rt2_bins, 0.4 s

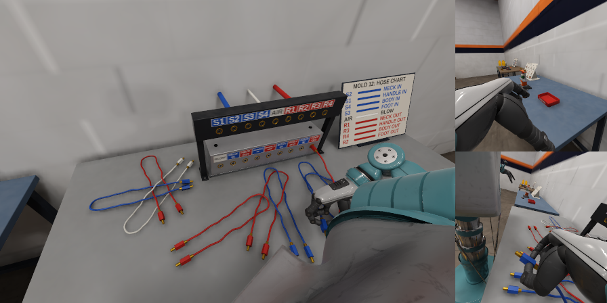R 120 -401 968, -24 36 -90, 77 63 4, 4, tips 18 33 106, 18 59 108, 6 46 62. L 394 476 1064, 68 -21 -70, -52 -82 -25, 72, tips 15 12 123, 16 -106 124, 6 -44 74. Base. Head -42 42. Camera 106 -56 1449, 55 -50 -67, -67 -74 0

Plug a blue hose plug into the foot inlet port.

0 136 105 127 120 127 70 255 128 128 128 128 128 128 128 128 128 128 128 128 128 128 128 64 128 128 128 128 128 128 128 128 128 128 128 128 128 128
